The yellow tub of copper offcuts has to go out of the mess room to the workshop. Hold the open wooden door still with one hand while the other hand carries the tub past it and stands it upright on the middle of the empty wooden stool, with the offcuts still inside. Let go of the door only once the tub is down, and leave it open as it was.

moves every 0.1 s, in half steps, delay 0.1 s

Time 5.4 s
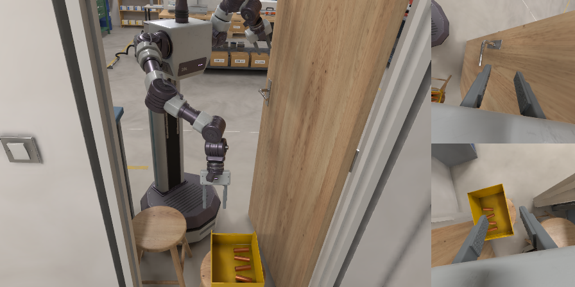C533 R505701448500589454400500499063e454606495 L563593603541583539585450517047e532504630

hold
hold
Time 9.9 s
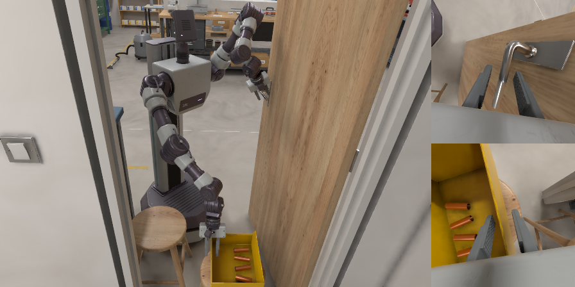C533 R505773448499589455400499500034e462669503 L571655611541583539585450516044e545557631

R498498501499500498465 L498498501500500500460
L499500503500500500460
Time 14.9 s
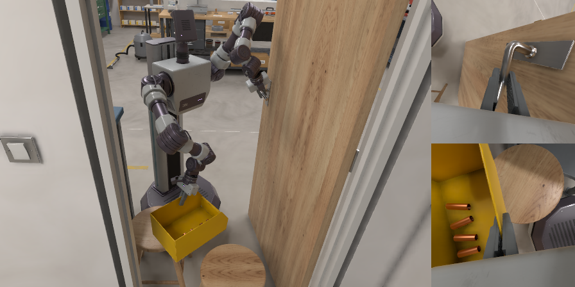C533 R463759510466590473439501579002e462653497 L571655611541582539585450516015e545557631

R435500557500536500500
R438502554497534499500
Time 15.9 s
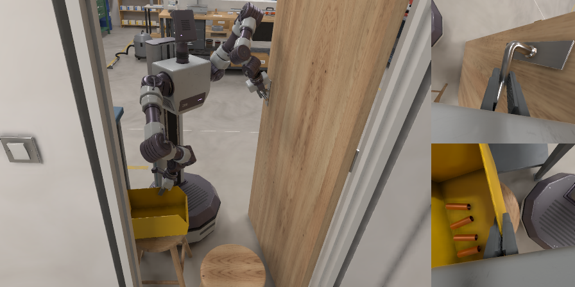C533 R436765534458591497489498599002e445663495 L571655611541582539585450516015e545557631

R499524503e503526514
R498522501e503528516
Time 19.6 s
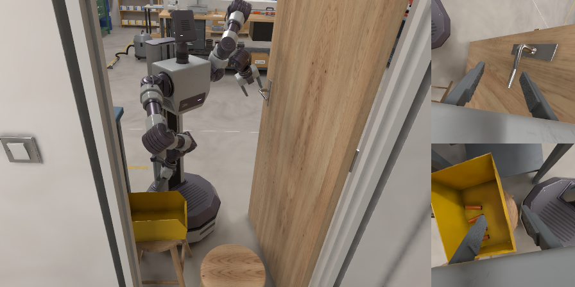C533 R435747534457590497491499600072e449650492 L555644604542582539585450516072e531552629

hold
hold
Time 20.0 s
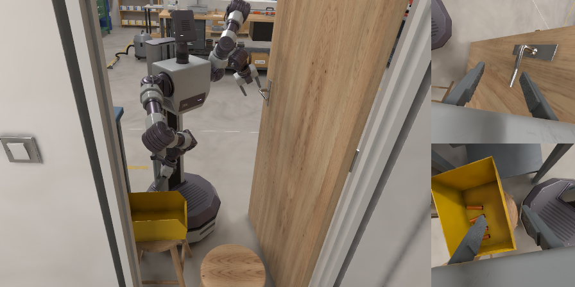C533 R435746534456590497492499600072e449649492 L554644603541582539585450516072e530552629

R499500503
R501500504
hold
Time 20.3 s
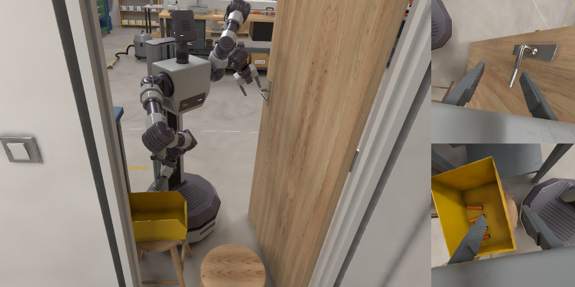C533 R435746535456590497492499600072e449649492 L554644604541582539585450516072e530552629

hold
hold
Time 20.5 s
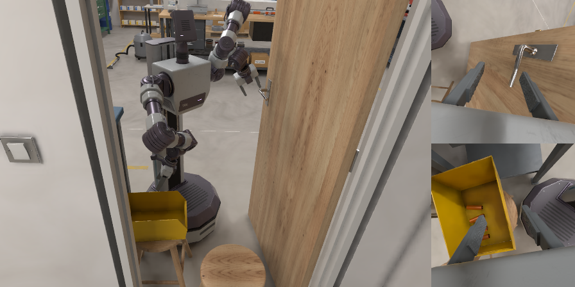C533 R435746535456590497492499600072e450649492 L554644604541582539585450516072e530552629

hold
hold
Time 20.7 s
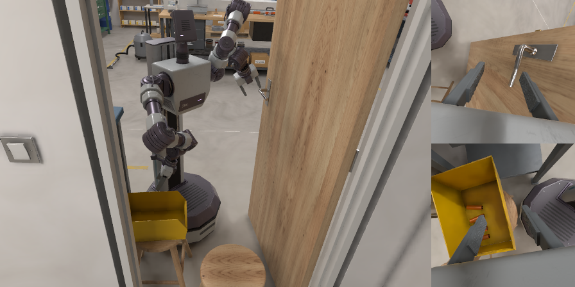C533 R435746535456590497492499600072e450649492 L554644604541582539585450516072e530552629

hold
hold
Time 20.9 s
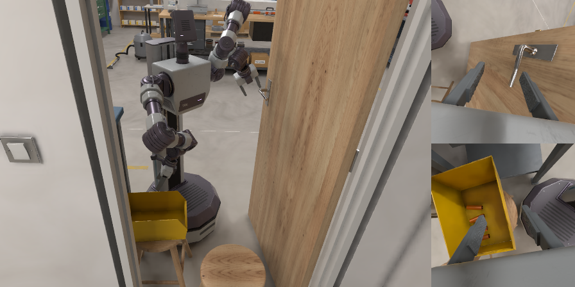C533 R435746535456590497492499600072e450649492 L554644604541582539585450516072e530552629

hold
hold
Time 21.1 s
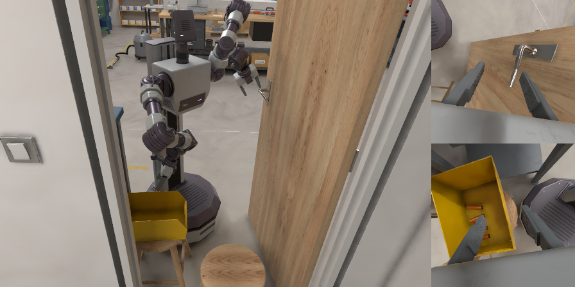C533 R435746535456590497492499600072e450649492 L554644604541582539585450516072e530552629

hold
hold
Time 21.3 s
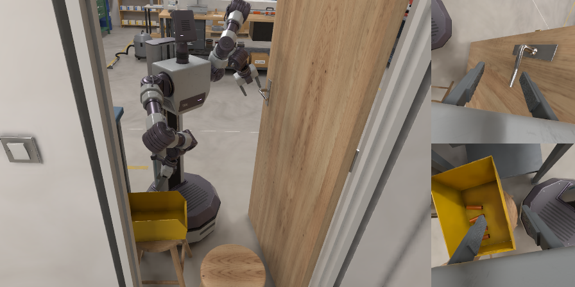C533 R435746535456590497492499600072e450649492 L554644604541582539585450516072e530552629

done
